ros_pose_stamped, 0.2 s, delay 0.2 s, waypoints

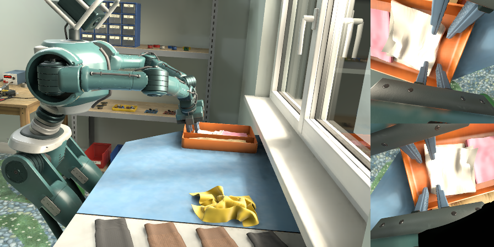R 472 198 769, 19 36 -91, 98 0 21, 20. L 473 282 769, 21 -7 -97, -98 -2 -21, 20. Base. Camera 530 -1302 1242, -6 96 -28, 100 8 6
right_pose: {position: {x: 0.4719, y: 0.1983, z: 0.7694}, orientation: {x: -0.676, y: -0.706, z: -0.203, w: 0.058}}
right_gripper: {position: 0.0199}
left_pose: {position: {x: 0.4729, y: 0.2819, z: 0.7688}, orientation: {x: -0.706, y: 0.699, z: -0.102, w: 0.050}}
left_gripper: {position: 0.0204}
base: {forward: 0.0000, left: 0.0000, turn_left: 0.000}

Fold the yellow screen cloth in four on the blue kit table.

right_pose: {position: {x: 0.4646, y: 0.1979, z: 0.7917}, orientation: {x: -0.677, y: -0.706, z: -0.199, w: 0.061}}
left_pose: {position: {x: 0.4656, y: 0.2814, z: 0.7914}, orientation: {x: -0.706, y: 0.700, z: -0.098, w: 0.047}}
base: {forward: -0.0002, left: 0.0008, turn_left: 0.000}
